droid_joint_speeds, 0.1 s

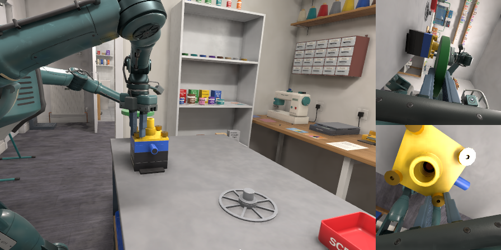R joints 117 16 -113 101 -66 72 41, 412 -27 128, 0 -1 -100, 57 -82 1, 23. L joints 85 48 -120 44 16 106 154, 504 303 140, -15 -99 1, 1 1 100, 16. Torso joints 366. Base. Camera 203 -714 323, 48 85 -22, 88 -48 6

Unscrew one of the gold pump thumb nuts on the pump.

[-0.07, 0.08, 0.11, 0.00, -0.02, 0.05, -2.16, 1.00, 0.03, 0.02, 0.00, 0.03, 0.00, -0.01, 0.02, 0.88, -0.010, 0.000, 0.000, 0.00]
